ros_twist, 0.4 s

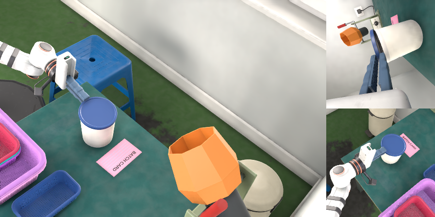R 476 -438 121, 69 -70 -20, -13 14 -98, 8. Camera 565 -1288 1059, 12 66 -74, 99 -4 13

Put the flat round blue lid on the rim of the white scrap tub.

twist: {linear: {x: -0.002, y: 0.003, z: -0.031}, angular: {x: -0.17, y: -0.17, z: 0.02}}
gripper: {position: 0.000}
